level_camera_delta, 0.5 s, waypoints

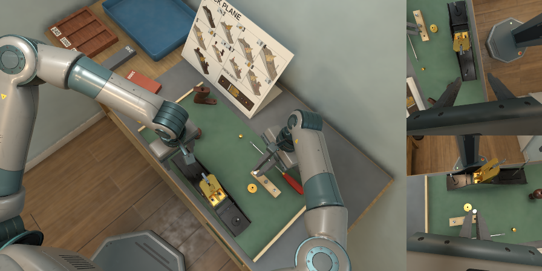R 181 915 269, -32 92 -22, -45 5 89, 11. L -78 845 291, 0 100 0, -77 0 -64, 80. Base. Camera 1012, 0 92 40, 100 0 0

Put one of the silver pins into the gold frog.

R433472443514601493489 L500500500500500500500 B500500500
